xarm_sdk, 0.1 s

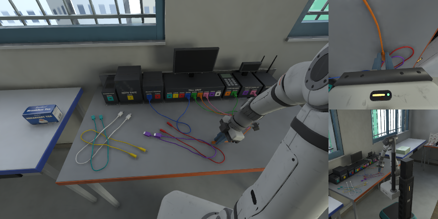R 417 38 24, -13 32 -94, -93 -36 0, 11. Base. Head 17 46. Camera 0 174 603, 67 21 -72, 30 -95 0
arm.set_servo_cartesian([416.6, 38.5, 24.1, 179.8, 20.0, -68.7])
arm.set_gripper_position(82)
base.move(0.0, 0.0, 0.0)
head.move(17.4, 45.8)

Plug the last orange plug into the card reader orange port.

arm.set_servo_cartesian([429.6, 37.6, 20.3, 179.8, 20.0, -68.7])
arm.set_gripper_position(0)
base.move(0.1, 0.0, 0.0)
